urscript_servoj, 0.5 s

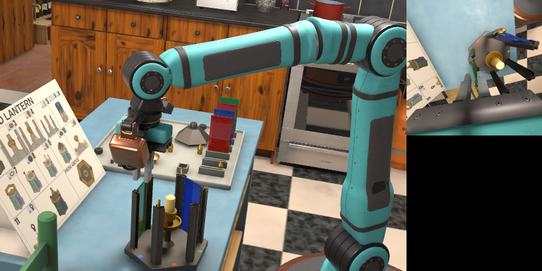R joints -9 3 98 0 79 -55, 678 97 187, 0 0 -100, -90 45 0, 15. Camera 789 1118 731, -21 -89 -39, -98 19 8
servoj([-0.1552, 0.0503, 1.7083, 0.0014, 1.3808, -0.9538])
rq_move(221)

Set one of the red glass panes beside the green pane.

servoj([-0.0268, -0.0527, 1.7283, 0.0031, 1.4640, -0.8167])
rq_move(194)
